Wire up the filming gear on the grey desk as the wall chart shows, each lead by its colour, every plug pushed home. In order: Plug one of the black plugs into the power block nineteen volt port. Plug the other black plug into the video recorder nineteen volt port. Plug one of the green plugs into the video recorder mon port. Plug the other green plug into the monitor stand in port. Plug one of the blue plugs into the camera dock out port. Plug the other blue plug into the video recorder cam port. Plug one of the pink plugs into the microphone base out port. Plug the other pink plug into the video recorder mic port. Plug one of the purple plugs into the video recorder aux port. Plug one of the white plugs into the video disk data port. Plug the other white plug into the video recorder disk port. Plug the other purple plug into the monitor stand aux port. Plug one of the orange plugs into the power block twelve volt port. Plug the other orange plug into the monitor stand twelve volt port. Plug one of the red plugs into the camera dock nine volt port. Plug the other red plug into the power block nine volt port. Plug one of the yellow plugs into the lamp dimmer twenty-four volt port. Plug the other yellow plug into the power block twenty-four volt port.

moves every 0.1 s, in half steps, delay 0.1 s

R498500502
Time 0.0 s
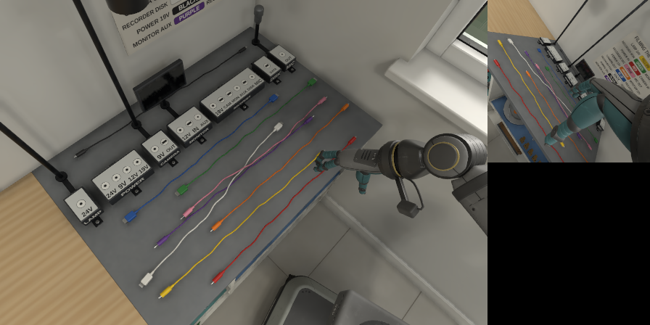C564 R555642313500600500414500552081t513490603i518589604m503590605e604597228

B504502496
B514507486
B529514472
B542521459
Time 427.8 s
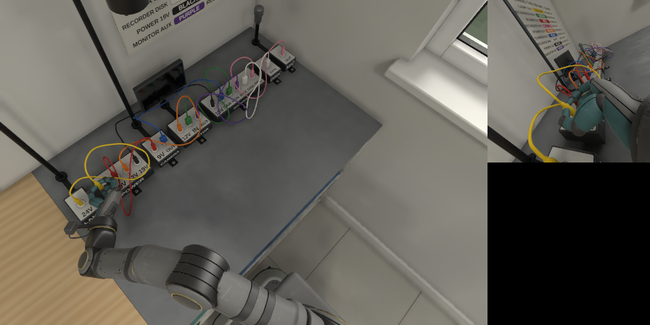C564 R411693329432521570572501570000t514530590i516547592m505538553e486639265

hold
hold
hold
R499506508505500510500
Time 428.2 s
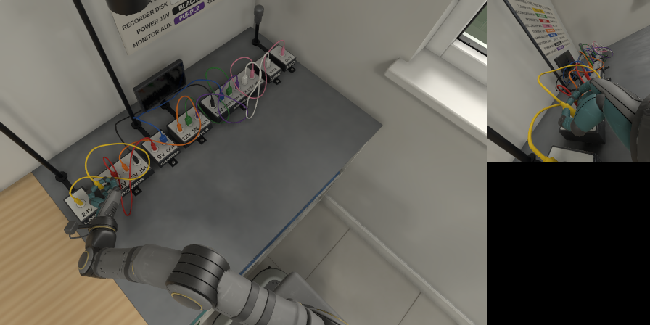C564 R411693329431521570571501570000t514530590i516547592m505538553e486639265

R499514514510500521500
R497522518516500531500
R497524518517500533500
R497520516514500527500
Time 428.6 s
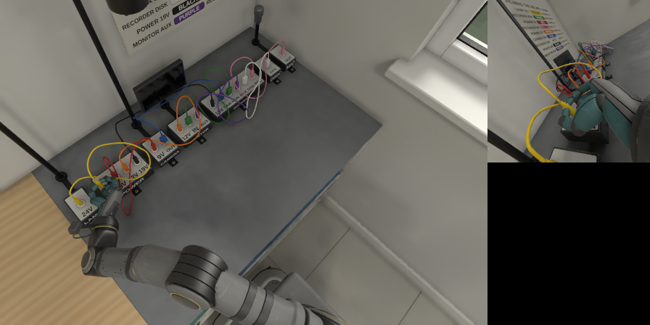C564 R411694330430513570571504570000t514530590i516547592m505538553e485642265

R499516516t504522485
R501512514
R501510514
R501508512
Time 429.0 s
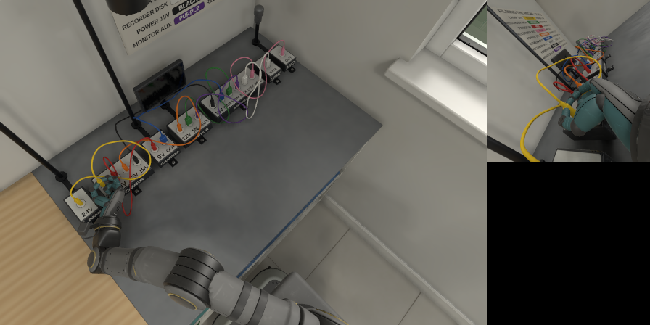C564 R410697333430501571571508570000t514530590i516547592m505538553e484649266

R501506510
R502506506
R500508502
R500510500
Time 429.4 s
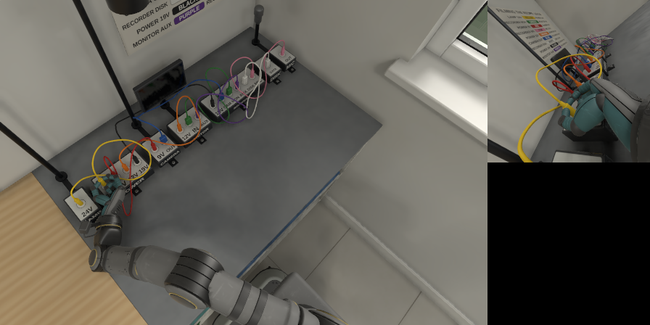C564 R410698334429501571571508570000t515530590i516547592m505538553e484650266

R500512500
hold
hold
hold
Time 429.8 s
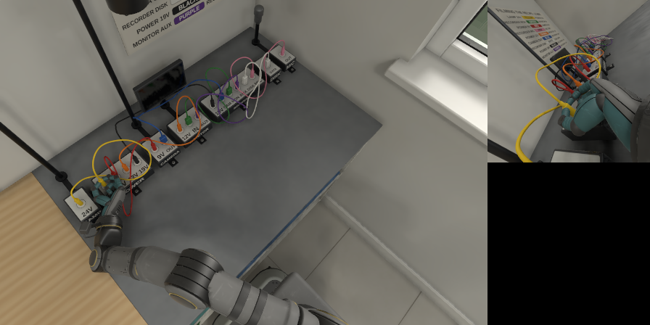C564 R410698333430500571571508570000t515530590i516547592m505538553e483651266

R500514500491500491500
R500520498481500482500
R498522498474500474500
R498524498470500472500
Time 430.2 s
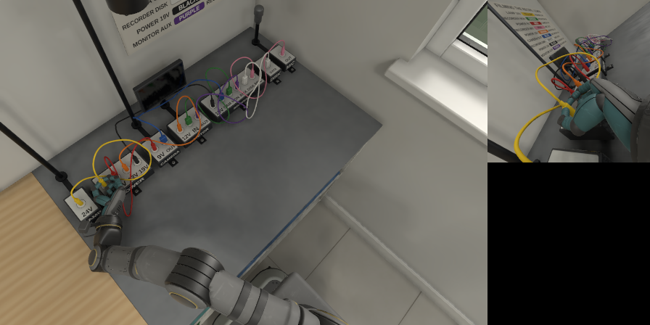C564 R410699333430506571571507570000t516529590i516547592m505538553e484650266

R498522498476500478500
hold
R498516498
hold
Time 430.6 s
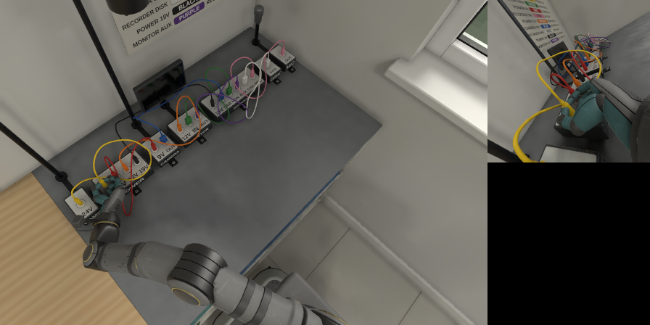C564 R410701333432521570573508568000t516530590i516547592m505538553e485647267

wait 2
R498516496492498493500
R500516494489498489500
R500518494485498487500
R498518494483498485500
